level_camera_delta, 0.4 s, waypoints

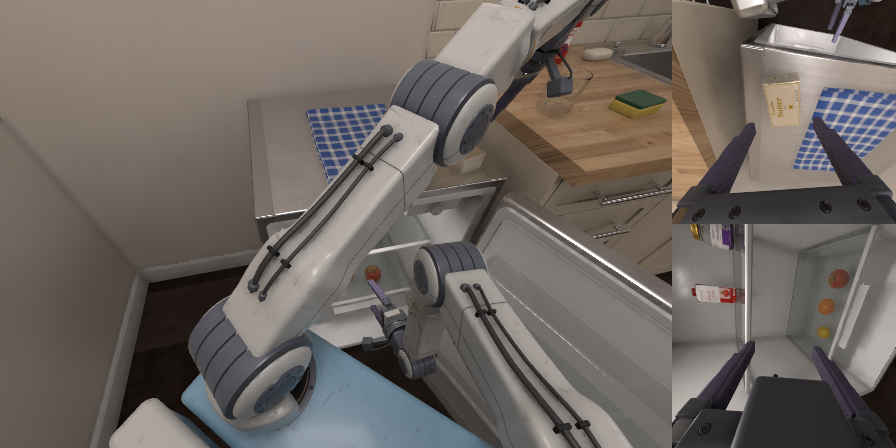R 108 778 425, -28 42 86, 13 91 -40, 80. L 285 305 565, -15 94 30, -90 0 -45, 80. Camera 1261, 0 74 67, 100 0 0

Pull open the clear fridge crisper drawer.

R500500500 L491588517500499500500
